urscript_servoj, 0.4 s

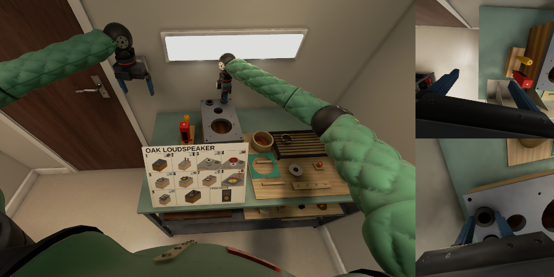R joints 68 15 -72 72 66 -94 -51, 912 22 192, -1 0 -100, -97 -23 1, 44. L joints 72 65 -68 113 84 -97 46, 706 392 355, 0 0 -100, 0 -100 0, 110. Torso joints 829. Base. Camera 143 15 782, 62 8 -78, 13 -99 0
servoj([1.1860, 0.2705, -1.2534, 1.2503, 1.1524, -1.6364, -0.8972]) # right
rq_move(154) # right
servoj([1.2485, 1.1342, -1.1895, 1.9684, 1.4728, -1.6989, 0.8016]) # left
rq_move(0) # left
set_torso([0.829])
set_base([0.000, 0.000, 0.0000])

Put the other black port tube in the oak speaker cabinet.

servoj([1.1750, 0.2676, -1.2746, 1.2297, 1.1484, -1.6028, -0.9053]) # right
rq_move(177) # right
servoj([1.2489, 1.1321, -1.1898, 1.9645, 1.4731, -1.6998, 0.7998]) # left
set_base([0.000, 0.000, 0.0003])
